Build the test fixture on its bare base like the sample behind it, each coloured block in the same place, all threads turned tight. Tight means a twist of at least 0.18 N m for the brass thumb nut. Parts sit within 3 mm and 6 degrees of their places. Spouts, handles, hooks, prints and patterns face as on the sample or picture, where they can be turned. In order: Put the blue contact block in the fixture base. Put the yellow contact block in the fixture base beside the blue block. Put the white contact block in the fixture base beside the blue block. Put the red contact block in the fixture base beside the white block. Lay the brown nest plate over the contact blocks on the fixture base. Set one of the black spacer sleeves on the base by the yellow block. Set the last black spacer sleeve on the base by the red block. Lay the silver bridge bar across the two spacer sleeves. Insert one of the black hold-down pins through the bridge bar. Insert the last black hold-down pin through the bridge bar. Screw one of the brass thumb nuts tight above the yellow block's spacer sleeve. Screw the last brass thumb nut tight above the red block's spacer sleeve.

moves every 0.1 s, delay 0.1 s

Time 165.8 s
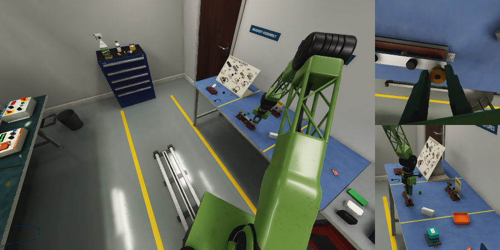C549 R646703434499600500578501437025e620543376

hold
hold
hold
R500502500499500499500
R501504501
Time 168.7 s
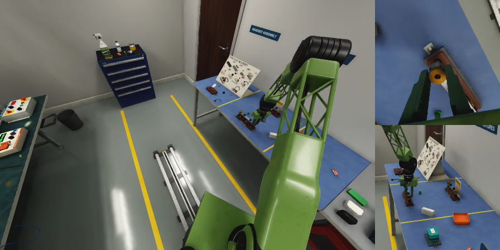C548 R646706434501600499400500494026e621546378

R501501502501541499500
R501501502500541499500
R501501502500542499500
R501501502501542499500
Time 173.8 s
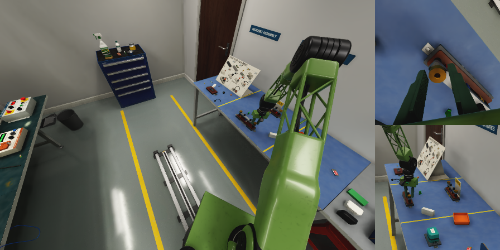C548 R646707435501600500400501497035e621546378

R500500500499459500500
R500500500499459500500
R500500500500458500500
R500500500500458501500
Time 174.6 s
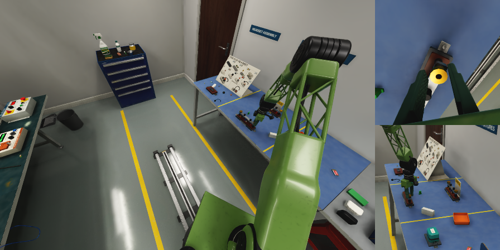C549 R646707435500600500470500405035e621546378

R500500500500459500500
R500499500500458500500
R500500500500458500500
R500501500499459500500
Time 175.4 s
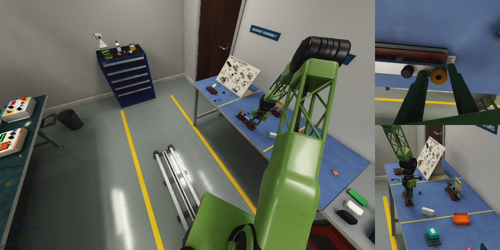C549 R646707435500600499578499437035e621546378

hold
hold
R500500500500502500488
R500500500500506500500
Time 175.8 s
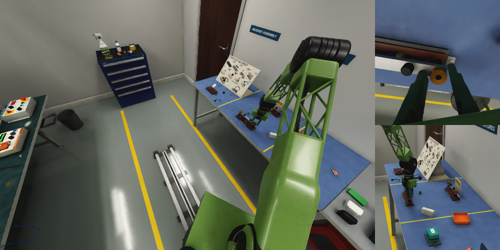C549 R646707435500600499580499440035e621546378

R500500500500519500500
R500500500500533500500
R500500500500540500500
R500500500500541499500
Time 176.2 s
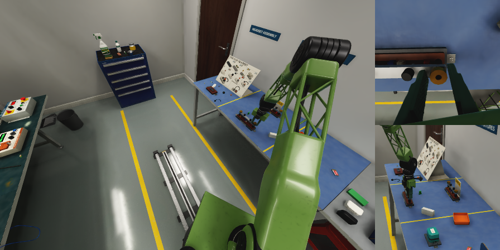C549 R646707435500600499561500421031e621546378

R500499501500541499500
R500499501501542500500
R500499501501542500500
R500499501500541499500
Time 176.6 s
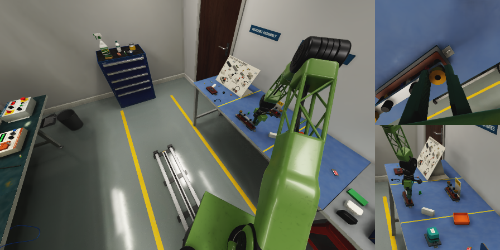C549 R646707434500600500503500400026e621546378

R500499502500541499500
R499499502501541500500
R499499502501542500500
R500499502500542500500
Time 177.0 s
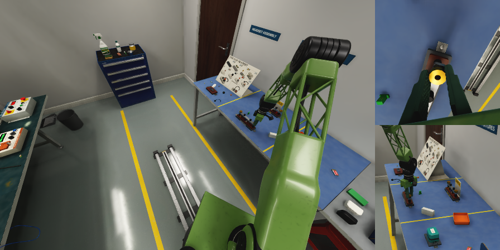C548 R646707434501600499445500416026e621546378

R500499502500541500500
R500500502501541499500
R500499502501541499500
R500500502501541500500
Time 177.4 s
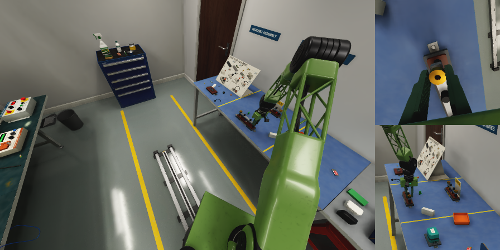C548 R646707434501600499407500464026e621546378

R500500502501541500500
R500500502500542499500
R500500502500542499500
R500500502501541499500
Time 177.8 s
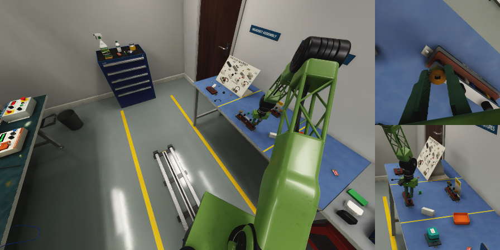C548 R646707434500600499403501525026e621546378

R501500502501541499500
R501500502501541499500
R501500502501541499500
R501500502501542499500
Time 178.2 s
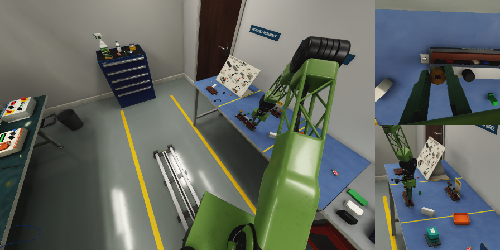C548 R646707434500600499435501576026e621546378

R501500502500542499500
R501500502500541500500
R501500502501541499500
R501500502501541499500
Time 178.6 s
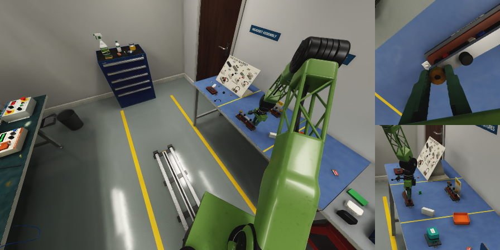C549 R646707434500600499492501600026e621547378

R501500502501541499500
R501500501501541499500
R501500501501542499500
R501499501500542499500
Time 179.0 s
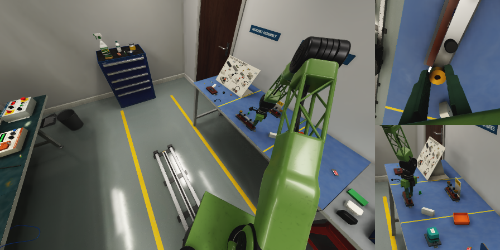C549 R646707434500600499551501586026e621546378

R501500501500541499500
R501500501501541499500
R501500501501541499500
R501500501501541499500
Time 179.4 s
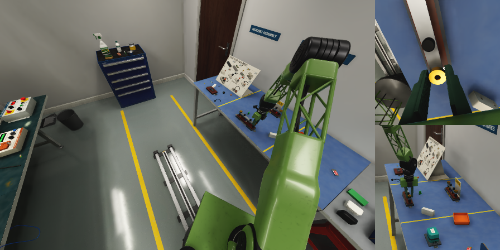C549 R646707434500600499591501541026e621547378

R500500501501542499500
R500500501500531499500
R500500501500514499500
hold
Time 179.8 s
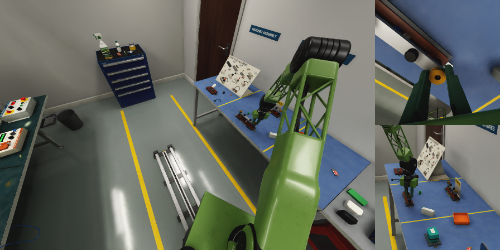C549 R646707435500600499599500486026e621547378

hold
R500499501500483500509
R500499501500466500500
R500500500500459500500
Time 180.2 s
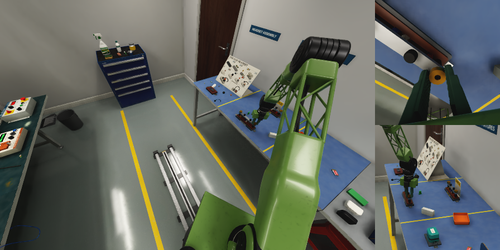C549 R646707435500600499600500491027e621547378

R500501500500458500500
R501500500500458500500
R500500500500459500500
R500500500500459500500
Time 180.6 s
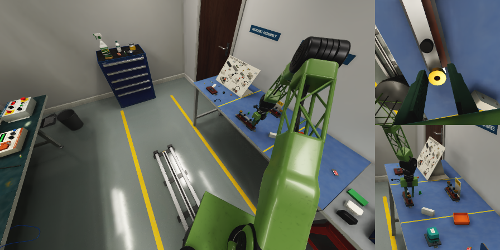C549 R646707435500600499586500551035e621546378

R500500500500458501500
R500500500500458501500
R500500500500459500500
R500500500500459500500
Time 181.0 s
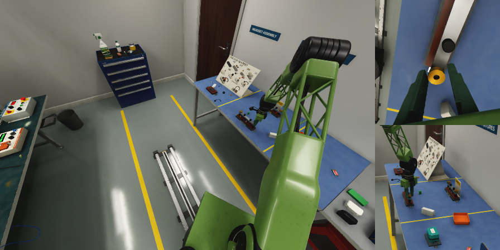C549 R646707435500600500540500591035e621546378

R500500500499459500500
R500500500499459500500
R500500500500459500500
R500500500500459500500
